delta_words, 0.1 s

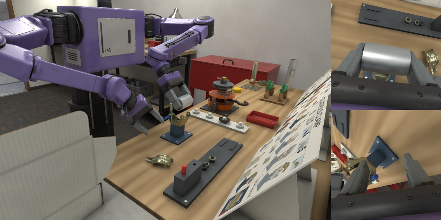R -33 371 726, 62 74 25, -75 65 -7, 66. L 81 301 792, 53 74 -42, -62 0 -79, 74. Base. Camera 460, 1 39 92, 100 -4 0

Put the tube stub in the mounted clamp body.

R left 3 down 2 near 13 tipnear 8 ccw 7 L left 14 down 26 away 8 tipnear 1 tipright 1 close 10 B500500500
